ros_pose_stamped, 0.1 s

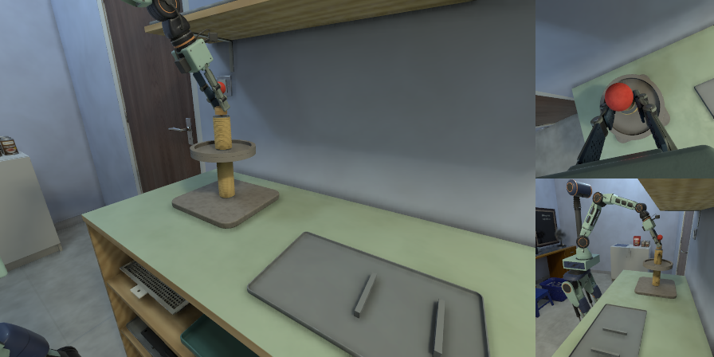R 659 -32 1188, 51 -7 -86, -16 -99 -1, 38. Base. Camera 96 -642 1232, 75 56 -35, 59 -80 -1
pose: {position: {x: 0.6590, y: -0.0325, z: 1.1880}, orientation: {x: 0.960, y: -0.077, z: 0.267, w: 0.016}}
gripper: {position: 0.0384}
base: {forward: 0.0000, left: 0.0000, turn_left: 0.000}

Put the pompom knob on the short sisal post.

pose: {position: {x: 0.6603, y: -0.0329, z: 1.1845}, orientation: {x: 0.927, y: -0.261, z: 0.258, w: 0.072}}
gripper: {position: 0.0000}
